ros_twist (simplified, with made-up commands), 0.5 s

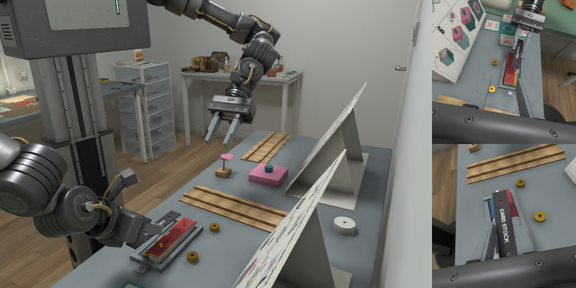R 486 -111 85, -15 77 -61, 98 19 -1, 27. L 481 101 214, 22 -77 -60, -96 -27 0, 39. Base. Camera 990 -407 487, -66 65 -37, 71 70 -3

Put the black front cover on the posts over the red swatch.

right_twist: {linear: {x: 0.008, y: 0.073, z: -0.045}, angular: {x: 0.01, y: 0.00, z: 0.11}}
right_gripper: {position: 0.022}
left_twist: {linear: {x: 0.002, y: 0.160, z: 0.067}, angular: {x: 0.00, y: 0.00, z: 0.00}}
left_gripper: {position: 0.039}
cmd_vel: {linear: {x: 0.000, y: 0.000}, angular: {z: 0.000}}
